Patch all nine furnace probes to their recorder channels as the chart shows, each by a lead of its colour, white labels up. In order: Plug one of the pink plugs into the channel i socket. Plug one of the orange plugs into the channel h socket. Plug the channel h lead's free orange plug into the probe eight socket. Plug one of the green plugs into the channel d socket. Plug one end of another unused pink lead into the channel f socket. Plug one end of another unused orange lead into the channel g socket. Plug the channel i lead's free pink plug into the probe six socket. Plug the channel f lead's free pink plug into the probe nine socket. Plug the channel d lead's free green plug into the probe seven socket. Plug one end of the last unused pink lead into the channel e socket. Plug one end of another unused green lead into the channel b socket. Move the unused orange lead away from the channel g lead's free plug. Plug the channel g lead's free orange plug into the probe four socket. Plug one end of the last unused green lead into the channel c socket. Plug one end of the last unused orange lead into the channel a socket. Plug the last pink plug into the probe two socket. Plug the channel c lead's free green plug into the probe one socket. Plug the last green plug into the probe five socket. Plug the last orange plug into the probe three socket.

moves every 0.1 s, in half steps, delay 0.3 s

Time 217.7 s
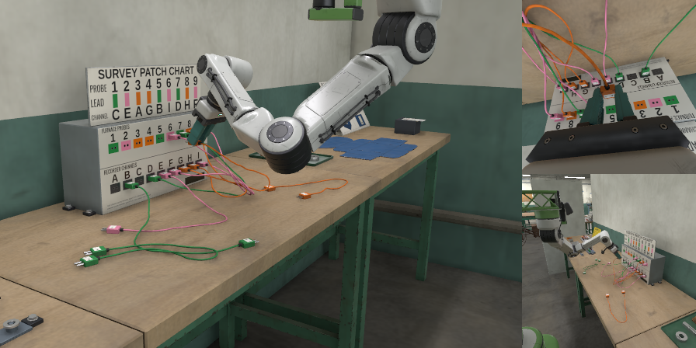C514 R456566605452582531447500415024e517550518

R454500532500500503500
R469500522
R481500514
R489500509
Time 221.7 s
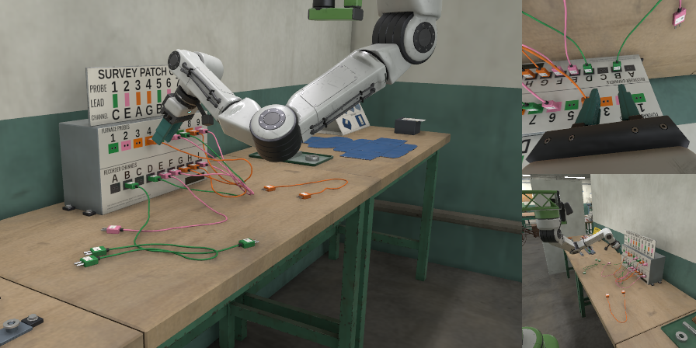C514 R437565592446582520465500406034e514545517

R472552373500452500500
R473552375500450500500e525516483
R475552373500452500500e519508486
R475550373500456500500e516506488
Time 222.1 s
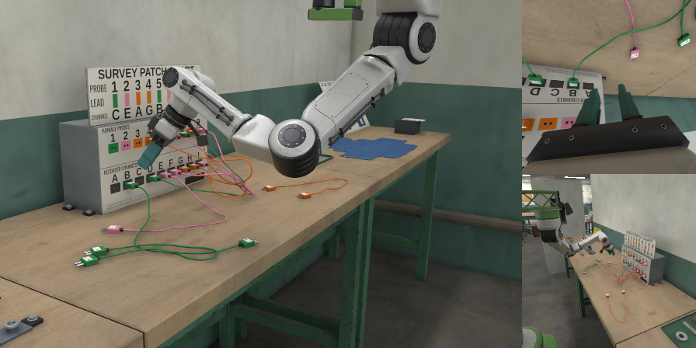C514 R430577562443582498503500400034e524553509

R479548378500460500500e513506491
R487548384498464501500e512504490
R492544409498474501500
R497540442500486500500
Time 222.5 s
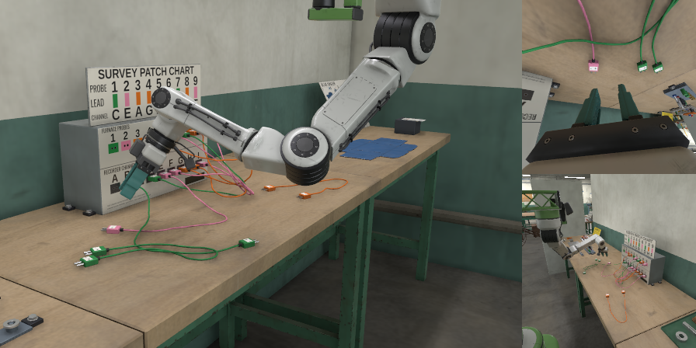C514 R425587538446582481533500406034e528554507

R499530472500494500500
R499516490
R500506497
hold
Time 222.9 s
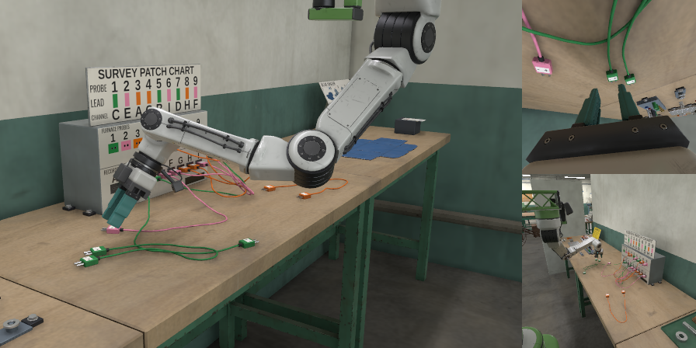C514 R423597519451582471551500414034e530555506

hold
hold
hold
R488512492
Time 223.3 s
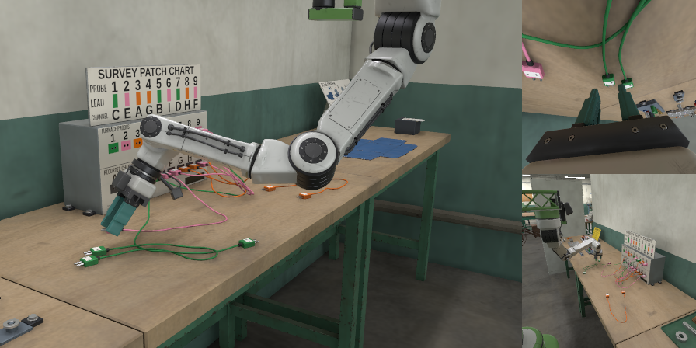C514 R423599517451582471552500414034e530556506

R477524486
R477532486
R485532489
R492526494
R497516497
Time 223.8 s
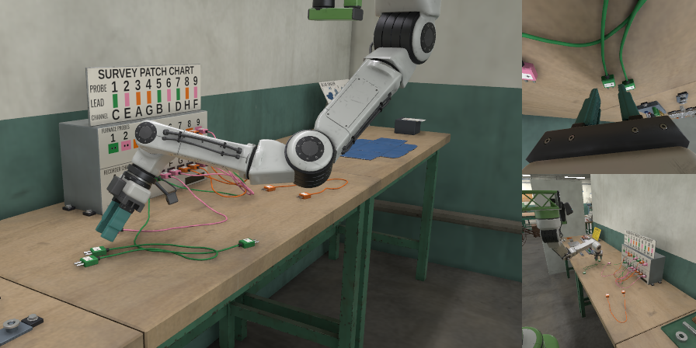C514 R419604515451582471552500414034e528555507

R500510500
R500508500
R500504500499500498500
hold
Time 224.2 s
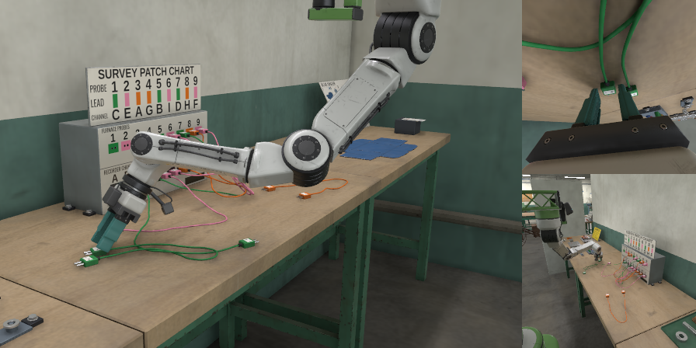C514 R418608514451582471552500414034e528555509

hold
R500498500
R500498500501500502466
hold
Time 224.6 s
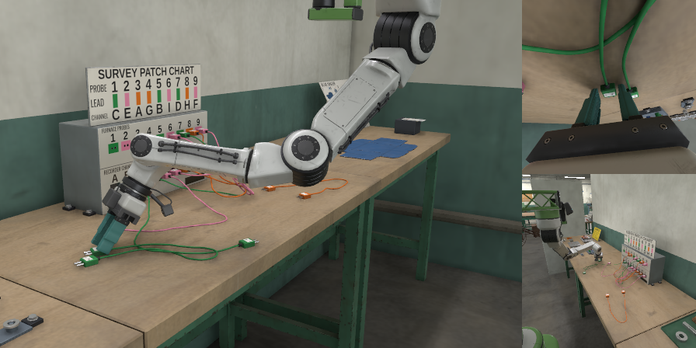C514 R418609514451582470552499414034e527555509

hold
hold
hold
hold
hold
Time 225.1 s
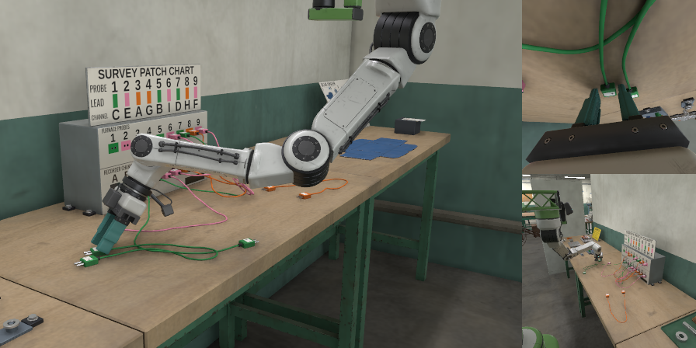C514 R418608514451582471552500414034e528555509

hold
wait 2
R520476511
R535450522e524510482
R537418524500508500500e522498470
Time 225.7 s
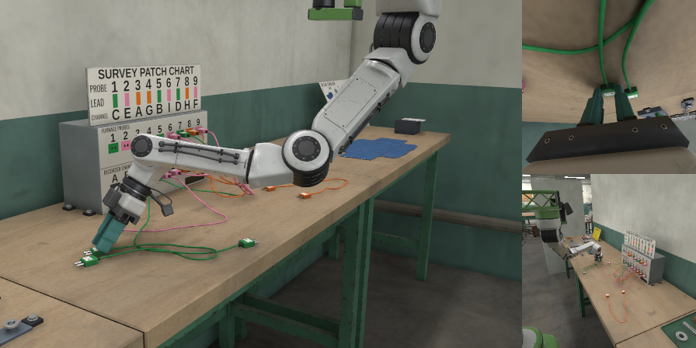C514 R418608514451582471552500414024e528555509

R529396528499518498500e512486465
R532398552499530498500e509486471
R535418583500540500500e510492481
R541450608500548500500e512502492
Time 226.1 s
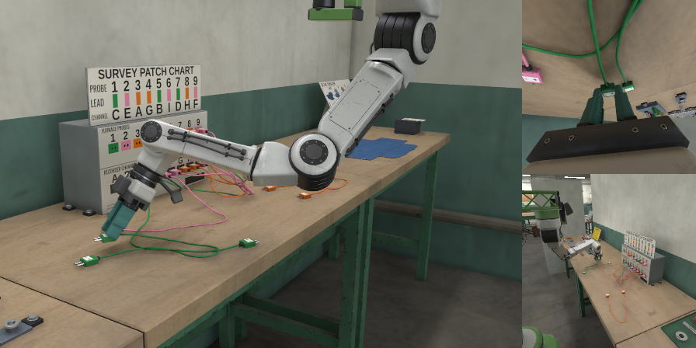C514 R423599518450582472550500413024e531556505

R545478622502552499500e511512504
R548496631502554499500e511516509
R548500631500556500500e505512512
R548500631500556500500e498510513
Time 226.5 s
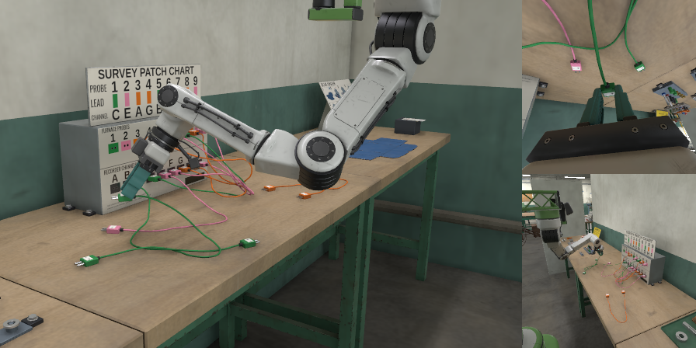C514 R431582533444582485525500403024e534555501

R548502631502554499500e489506518
R538508632502550499500e478502527
R521516630500544500500e466498537
R487530620500534500500e453492549
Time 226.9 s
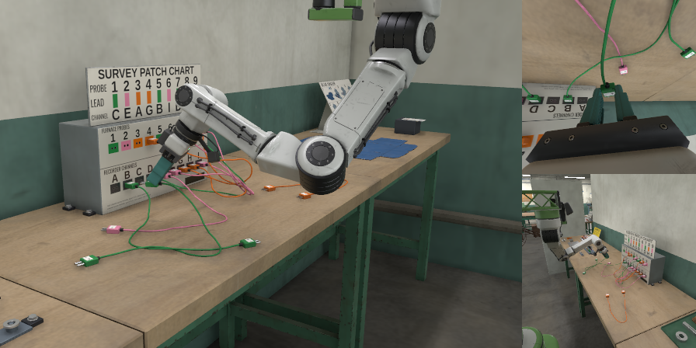C514 R441581561443582508485499401024e534557504

R457542603501524502500e446486557
R442544577503514500500
R438538551
R445522532
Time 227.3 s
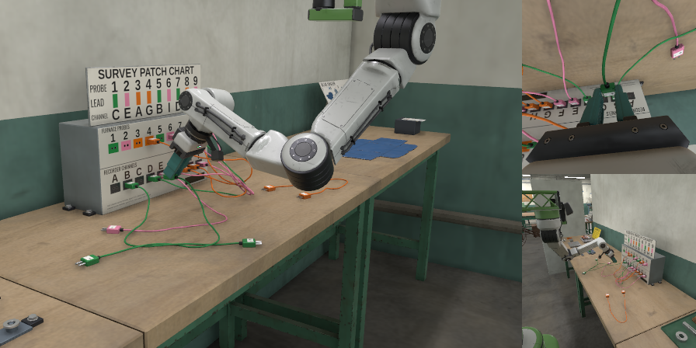C514 R443586591450582527452500412024e524556515

R457506521
R471498512
R479498510
R488500505
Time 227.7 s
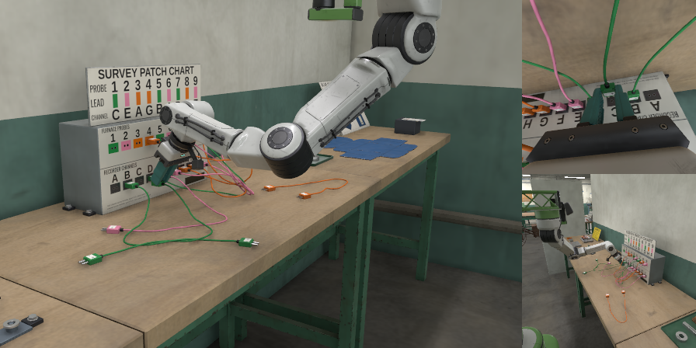C514 R433593601451582530448501414024e518554523

R494498502
R496498498
hold
hold
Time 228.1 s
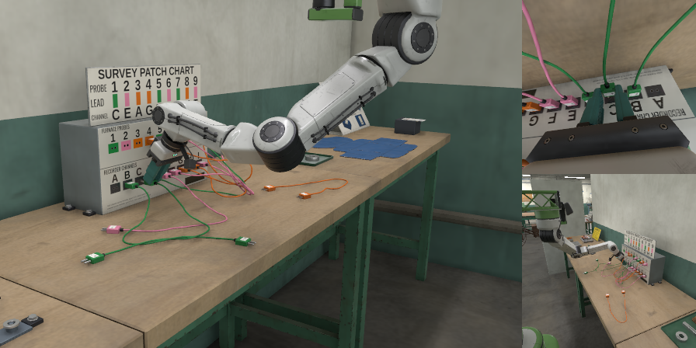C514 R428593604451582530449501414024e514551526

hold
R497502500498500501500
R494504502498502501500
R493504504
R493500504
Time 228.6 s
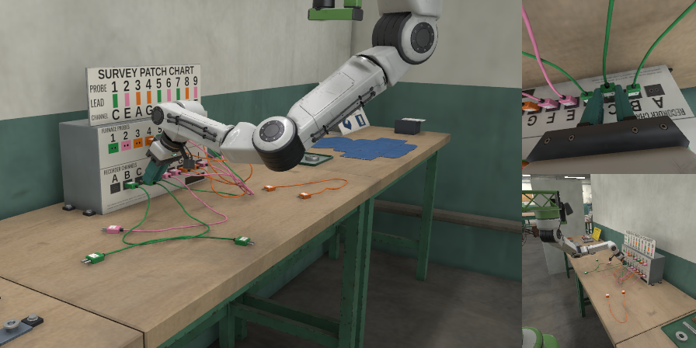C514 R428593604451582530449500414024e514551527

R488498508
R484498512
R479500513
R476500513
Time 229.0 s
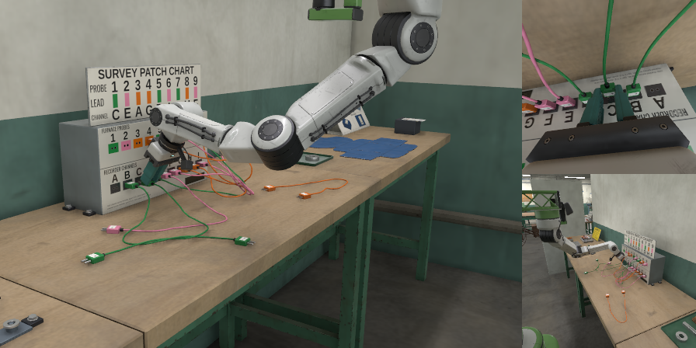C514 R426594604451582530448500414024e513551528

R476500513
R475500514
hold
hold
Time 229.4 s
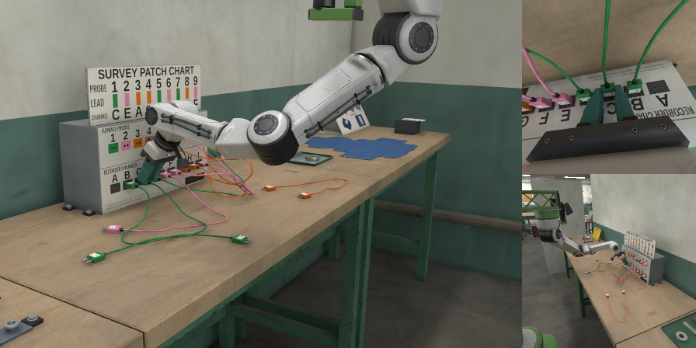C514 R423594606452583529448500415024e511549531

R491498502
R500498497
R503498497
hold
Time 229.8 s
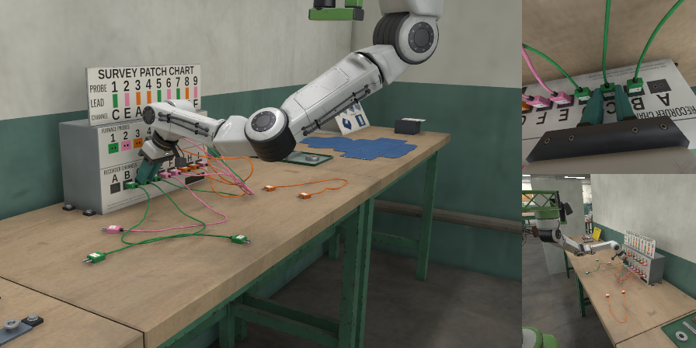C514 R422594607453584528448500414024e510547532

R502498499
hold
R502498499500500500510
hold
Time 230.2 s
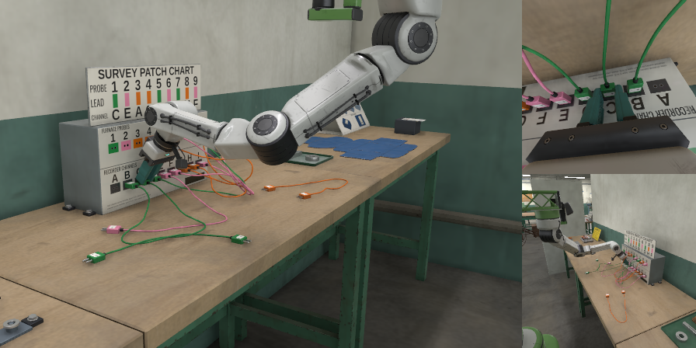C514 R422594607451582529448500414024e511549531

hold
hold
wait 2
R502496499
R510470494e497490484
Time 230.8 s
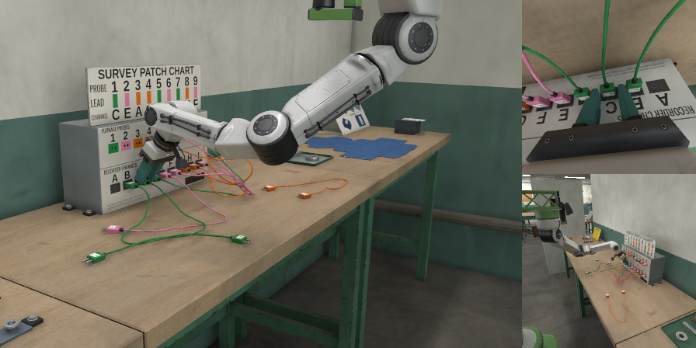C514 R423594606451582529449500414034e511549531

R519440489e495482473
R527410482500492500500e494476468
R533394480500484500500e491474471
R538384480500476500500e486468475
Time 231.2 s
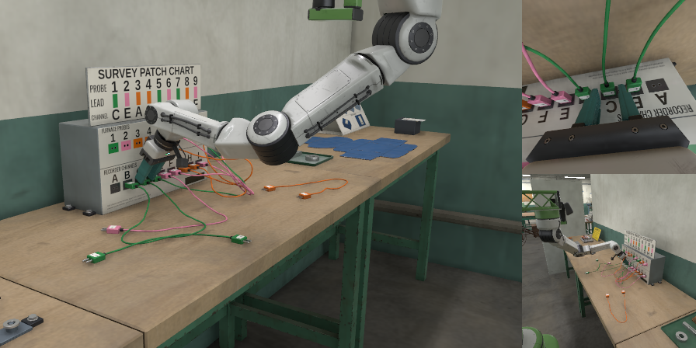C514 R424590605451582529448500414034e511547528

R548388485499472498508
R569414506499468498500
R590450530500464500500
R599494549500460500500
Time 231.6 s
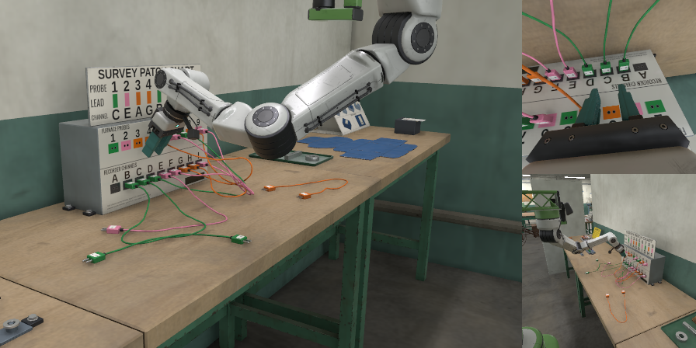C514 R430571602448582524457500410034e509543523

R598528561500460500500e495524568
R596548568499460498500e499528581
R595552566499458498500e504530590
R592550563500460500500e509528593
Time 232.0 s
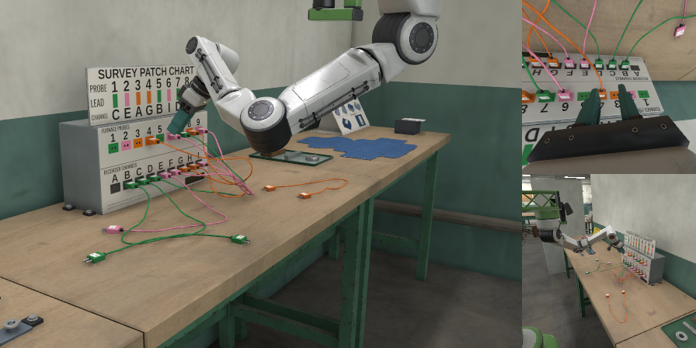C514 R450560608443582508485500401034e507543531

R589548563500462500500e483484581
R590548564500462500500e452424582
R591548562500460500500e449402597
R593550562500460500500e475422614
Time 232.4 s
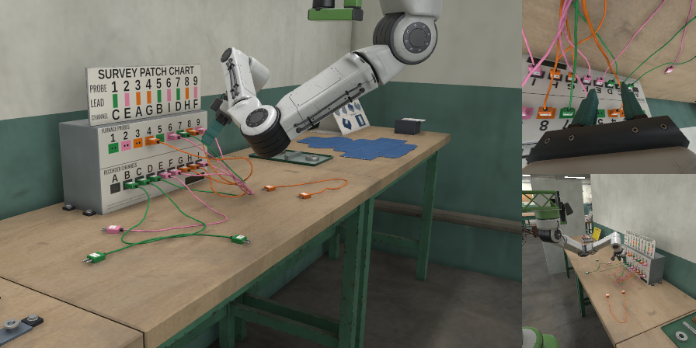C514 R467569620443582493511500401042e508548545

R595552563502460499500e501452623
R596550565502464499500e523478621
R597550566502466499500e539496615
R595548561502470499500e547506602
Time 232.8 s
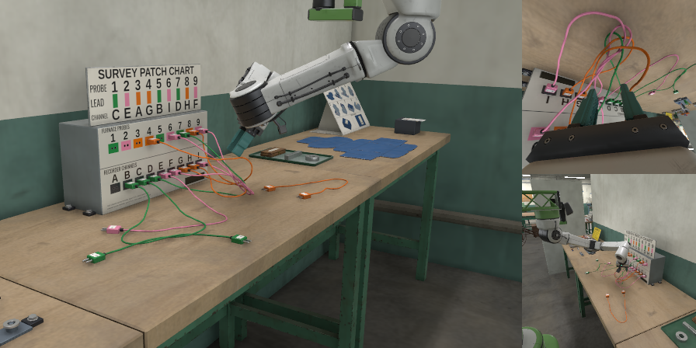C514 R489581636447581475542500409042e501530573

R590546552502476499500e551510589
R567542537502484499500e539504564
R540538521502492499500e524496540
R515526508e510494521
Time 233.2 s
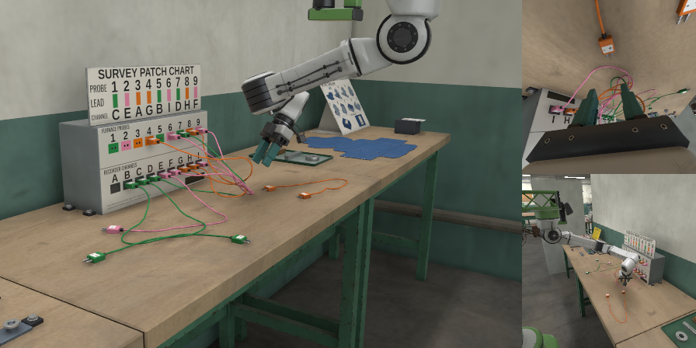C514 R507591647454582465560500420042e507530590

R505512503500498500500e503490513
hold
R500500500
hold
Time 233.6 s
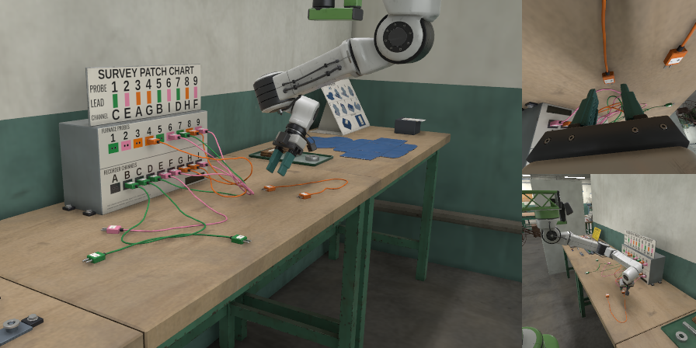C514 R517599653457582462567500425042e513529601

hold
R491512489500504500500
R480526480502506499500
R479536479
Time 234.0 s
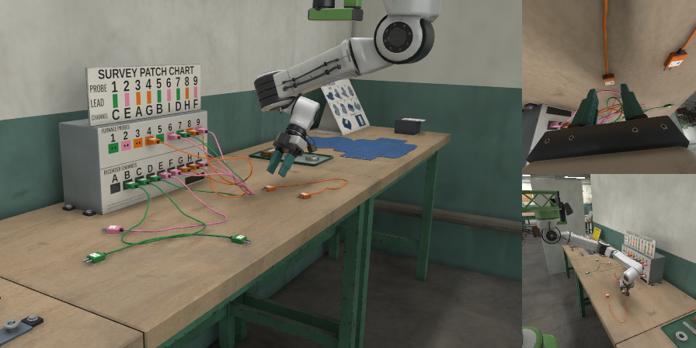C514 R517599653457582461567500426042e513529601

R484536485500504500468
R493532492
R497524497
hold
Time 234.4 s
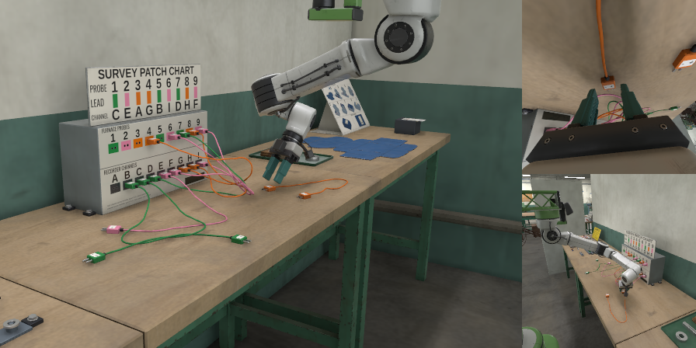C514 R513605650457582463565500424042e512531597

R500502500
hold
R500500500500500500490
R502498499500500500490
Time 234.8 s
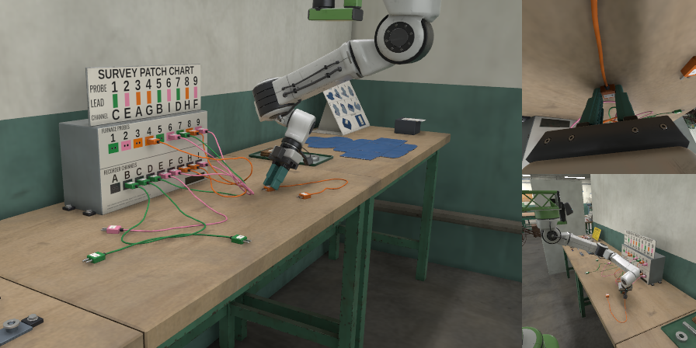C514 R513609649456582463564500423024e513534597

R502498499500500500490
hold
R500500500
hold
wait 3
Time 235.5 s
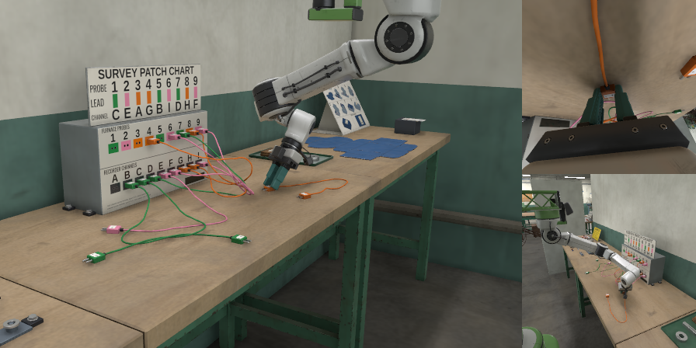C514 R513609649456582463564500423024e513534596

R517476514
R531448526e505476527
R532414531500506500500e492436533
R520390520500512500500e477394531
R505376503500520500500e466362519
R487380482500524500500e461348494
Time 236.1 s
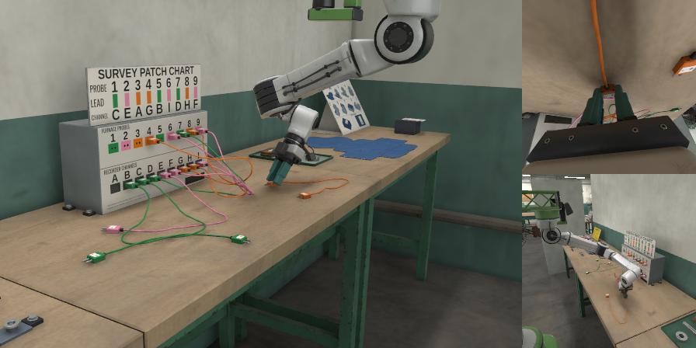C514 R516604652456582463564500423024e513532599

R460408448500528500500e452366454
R439440418499530498500e442406412
R425474401499532498500e443438385
R422492398499534498500e449454372
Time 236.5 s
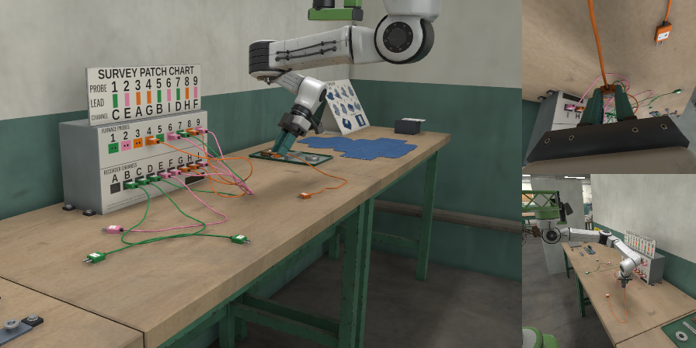C514 R518580653451582470553501415024e507505603

R422500398498538501500e460458365
R422502401500538500500e471456360
R422504401500538500500e484454357
R420502402500538500500e497452354
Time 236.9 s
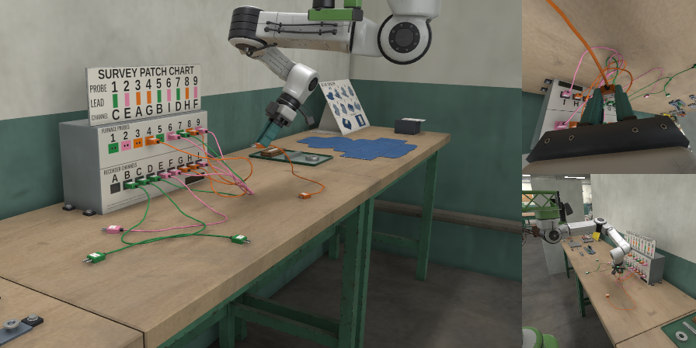C514 R503573634446582482531500405024e495489580

R436500423500530500500e507464386
R467500459500516500500
R492500491
hold
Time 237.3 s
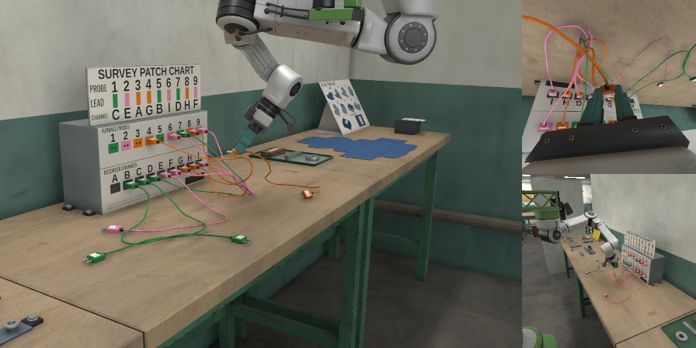C514 R486573613443582499503500400024e492480550

hold
hold
hold
hold
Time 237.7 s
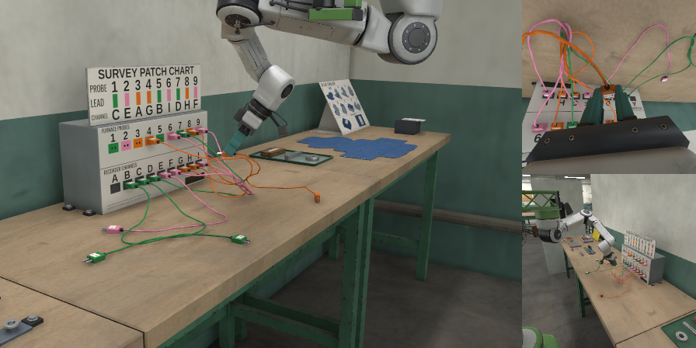C514 R482573608443582503496500400024e492477542

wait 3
R500518500
R500538500
R502552499e494540511
R502552499e495536515
R500538500e496526511
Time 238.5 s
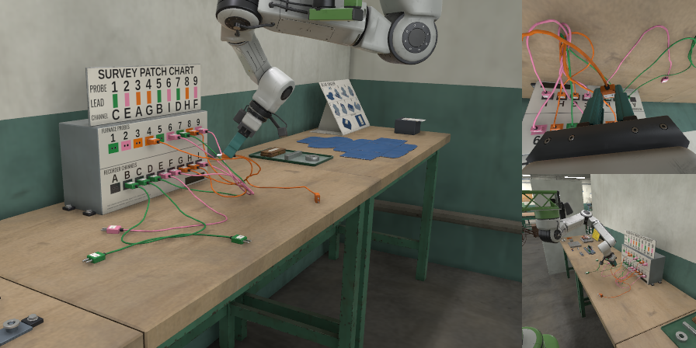C514 R482576608443582502496500400024e492479543

R501520502e498518504
hold
R500500500
hold
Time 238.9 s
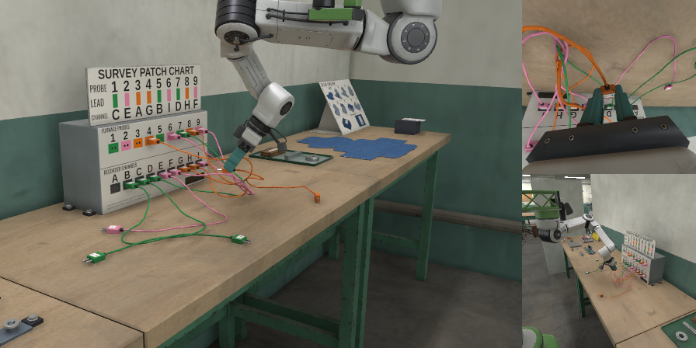C514 R482585608443582502496500400024e491486545

hold
hold
Re500528482
Re501554459
Re506568452
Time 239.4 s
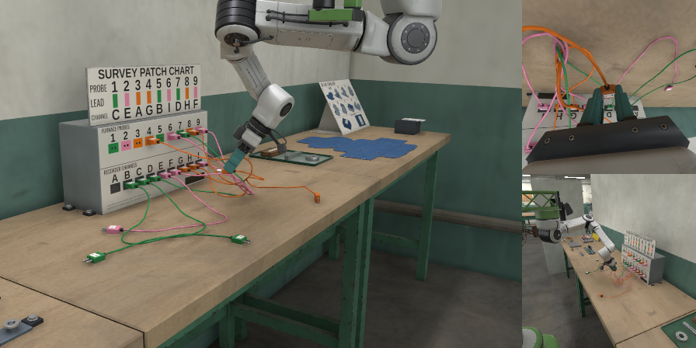C514 R482586608443582503496500400024e491487545

Re509570455
R500500500e513574460
Re517580461
Re519574464
